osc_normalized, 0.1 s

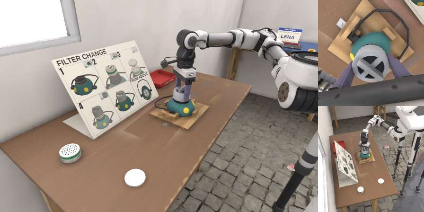R 638 -15 914, 0 1 -100, 83 -56 0, 72. Base. Camera 302 644 1280, 49 -71 -51, -82 -58 2

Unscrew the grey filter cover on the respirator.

[0.000, 0.001, 0.000, -0.015, -0.004, 0.314, -0.13, 0.000, 0.000, 0.000]
